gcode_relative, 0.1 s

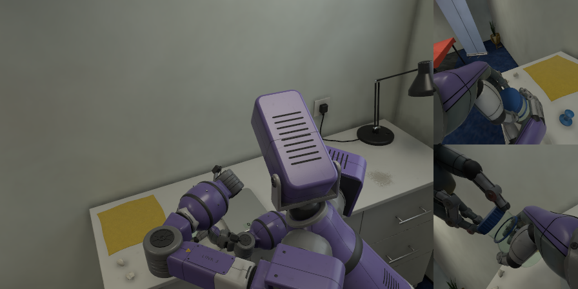R 511 -77 118, 76 65 -4, 62 -70 36, 30, tips 15 22 122, 20 73 124, 4 62 123, -12 68 120. L 470 -86 178, 28 -20 -94, -71 -70 -6, 49, tips 17 -12 124, 24 -76 126, 6 -75 125, -10 -43 56. Camera -30 694 1078, 36 -75 -56, -92 -39 -7

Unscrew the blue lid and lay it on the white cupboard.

T1 G91 G1 X-1.3 Y-9.2 Z-0.1 A0.6 B1.0 C0.0 S14.6
T2 G91 G1 X2.3 Y1.3 Z0.6 A1.0 B0.4 C-2.7 S34.1
